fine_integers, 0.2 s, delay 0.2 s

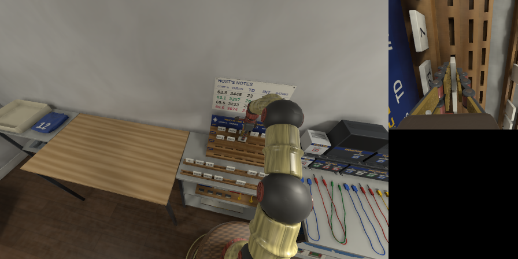R 706 -216 160, 2 0 -100, -96 30 -2, 9. Base. Camera 60 183 991, 67 -5 -74, -8 -100 0
70573,-21575,16023,-18570,25182,-228,878,0,0,0

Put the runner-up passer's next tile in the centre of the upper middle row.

70512,-21694,15305,-18562,25180,-224,0,2,-1,0
